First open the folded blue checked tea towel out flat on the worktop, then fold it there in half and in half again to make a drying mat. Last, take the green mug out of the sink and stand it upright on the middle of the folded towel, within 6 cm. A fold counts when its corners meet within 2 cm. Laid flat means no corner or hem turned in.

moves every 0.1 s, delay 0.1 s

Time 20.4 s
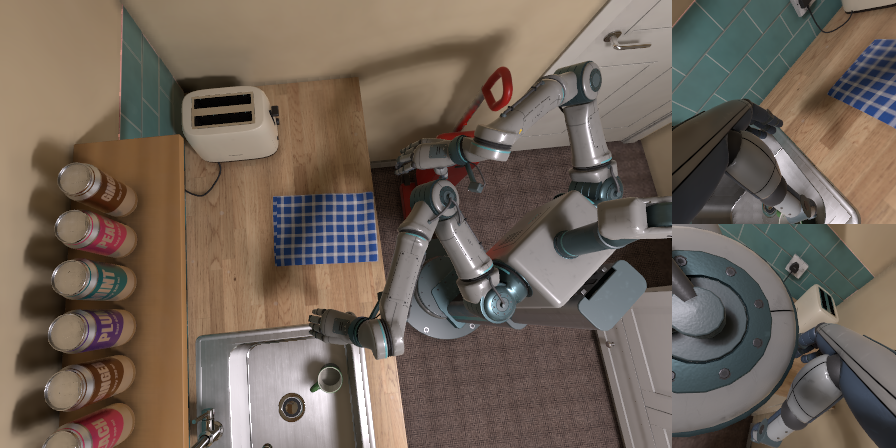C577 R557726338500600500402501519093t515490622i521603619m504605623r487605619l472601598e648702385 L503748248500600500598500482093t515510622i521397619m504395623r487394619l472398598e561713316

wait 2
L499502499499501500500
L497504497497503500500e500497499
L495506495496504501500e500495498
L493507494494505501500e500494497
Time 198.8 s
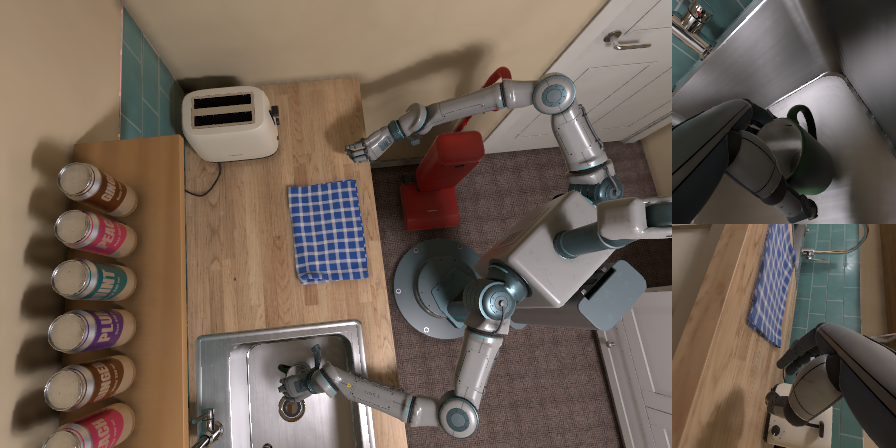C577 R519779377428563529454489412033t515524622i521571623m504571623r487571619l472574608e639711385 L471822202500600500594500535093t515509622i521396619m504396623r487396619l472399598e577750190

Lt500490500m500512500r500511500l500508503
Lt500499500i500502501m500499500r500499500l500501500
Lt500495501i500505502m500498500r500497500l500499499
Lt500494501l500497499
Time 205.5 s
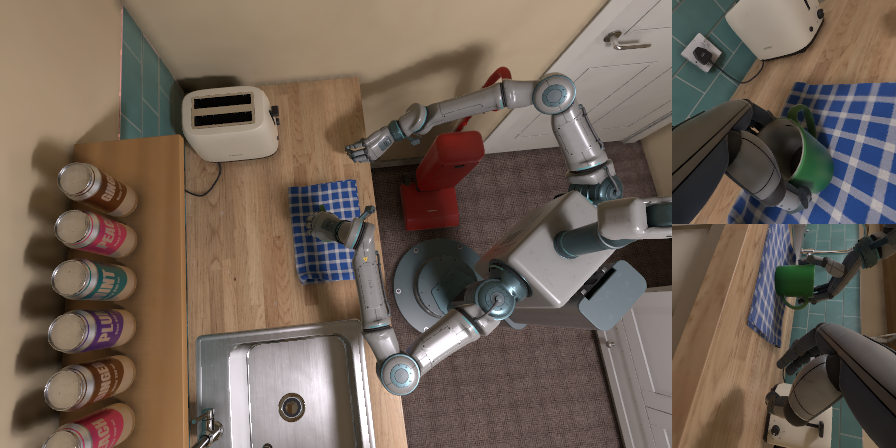C577 R519779377428563529454489412033t515524622i521571623m504571623r487571619l472574608e639711385 L497779316500600500587500450077t515498623i521401620m504411623r487412620l472412605e539737217

Lt500514499i500496499m500485500r500484500l500490496
Li500496499
Lt500507499m500490499l500493496
Lr500496499l500495497
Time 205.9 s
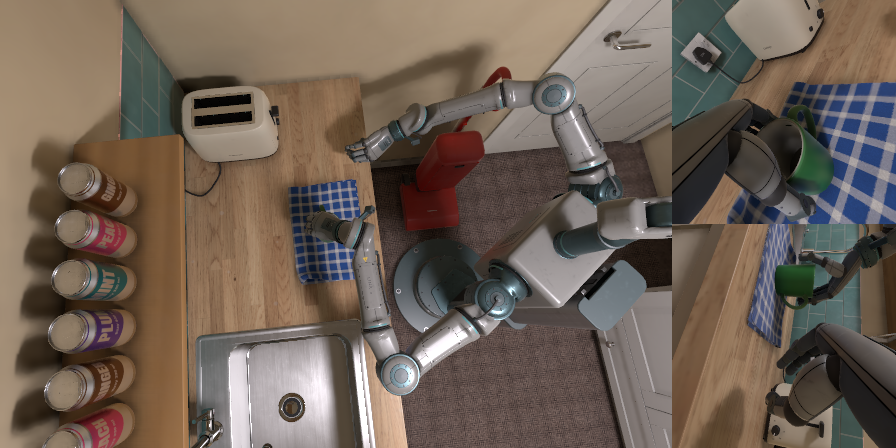C577 R519779377428563529454489412033t515524622i521571623m504571623r487571619l472574608e639711385 L497779316500600500587500450093t515507622i521397619m504401624r487401620l472405602e539737217

Lt500498500
Li500501500r500499500
hold
hold
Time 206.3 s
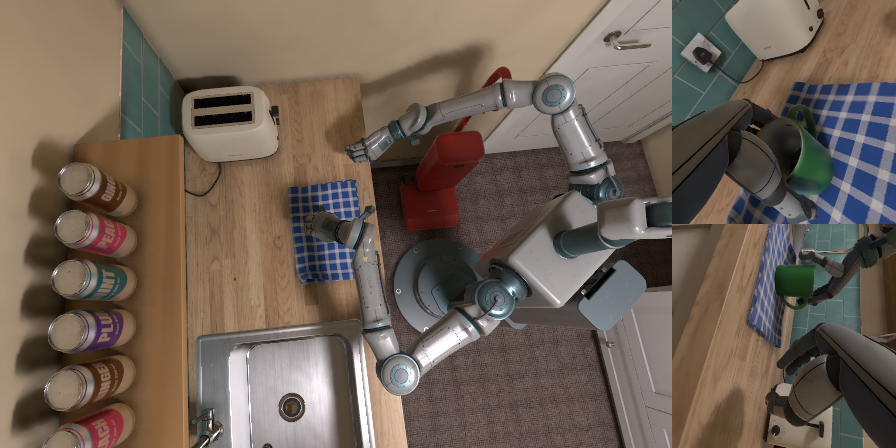C577 R519779377428563529454489412033t515524622i521571623m504571623r487571619l472574608e639711385 L497779316500600500587500450093t515511622i521395619m504395623r487394619l472398598e539737217

hold
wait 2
L500498500
L500491500
L500483500
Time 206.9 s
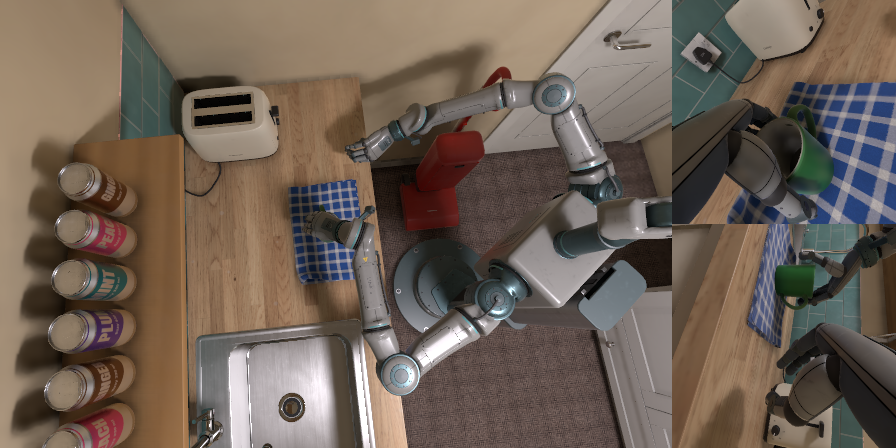C577 R519779377428563529454489412033t515524622i521571623m504571623r487571619l472574608e639711385 L497779316500600500587500450093t515510622i521396618m504395623r487394620l472398598e539737217

L500476500
R501499501 L500470500
R505491503 L501461497500503500500
R509483506 L502456491500506500500
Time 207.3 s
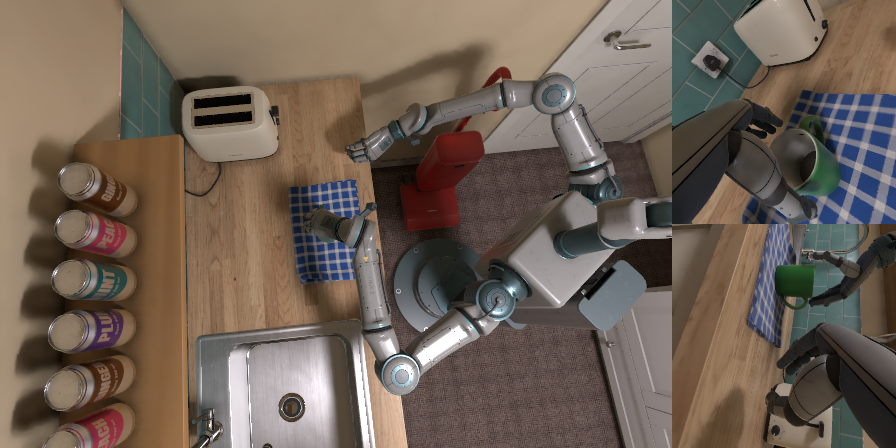C577 R520779377428563529454489412033t515524622i521571623m504571623r487571619l472574608e640710385 L497769316500600500587500450093t515510622i521396618m504395623r487394620l472398598e538736218

R513477508 L505457480500509500500
R514475508 L507462469500510500500
R513476507 L509469460500509500500
R512480507 L510477455500508499500
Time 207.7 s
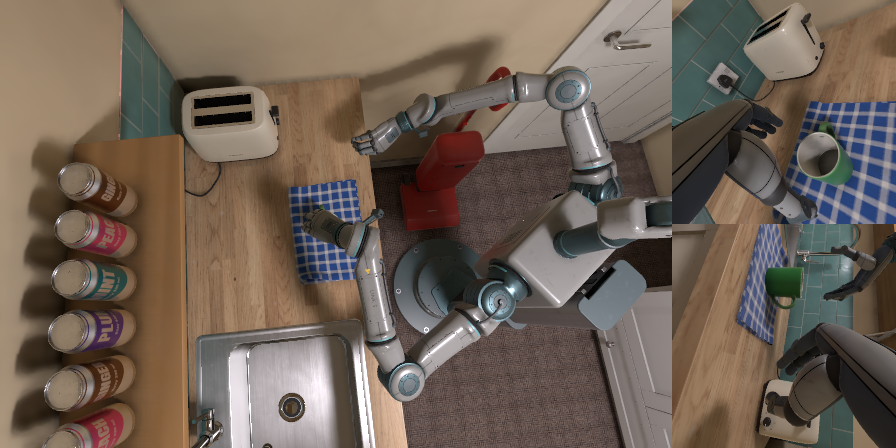C577 R524770381428563529454489412033t515524622i521571623m504571623r487571619l472574608e645703384 L499751307499600500580501440093t515510622i521396618m504395623r487394620l472398598e541735214

R510482507 L511483453500507499500
R509483506 L511487451500506500500e531507472
R508484506 L511491450500505500500
R507486504 L511495452
